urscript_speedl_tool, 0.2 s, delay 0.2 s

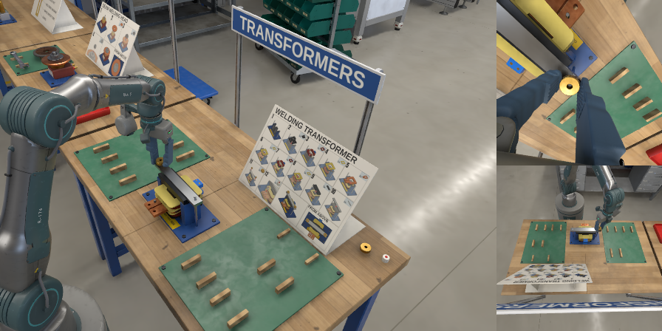R -263 797 988, -1 100 -2, -92 0 39, 31. Base. Camera 929, 3 63 77, 100 -4 0

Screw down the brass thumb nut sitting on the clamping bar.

speedl(in_tool([-0.035, -0.006, 0.000, -0.03, -0.01, 2.23]), a=5)
rq_move(195)
set_base([0.000, 0.000, 0.00])
